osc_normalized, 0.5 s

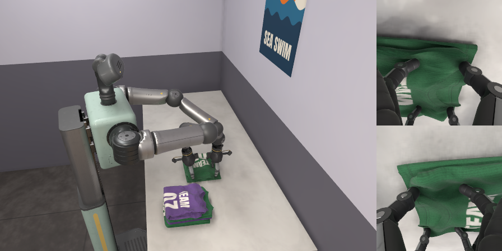R 452 17 829, 16 -3 -99, 25 97 1, 60, tips 0 -39 145, 23 101 130, 0 38 147, -23 103 129. L 585 -19 830, -5 1 -100, -25 -97 0, 59, tips 0 39 145, 23 -99 133, 0 -38 146, -23 -103 129. Base. Camera -29 -1094 1939, 32 78 -54, 92 -39 -1

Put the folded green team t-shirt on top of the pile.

[0.006, -0.001, -0.032, 0.000, 0.000, 0.000, 0.05, 0.000, 0.000, 0.000, 0.000, 0.000, 0.000, 0.000, 0.000, 0.000, 0.000, 0.000, 0.000, -0.001, -0.001, -0.031, 0.000, 0.000, 0.000, 0.05, 0.000, 0.000, 0.000, 0.000, 0.000, 0.000, 0.000, 0.000, 0.000, 0.000, 0.000, 0.000, 0.000, 0.000, 0.000]
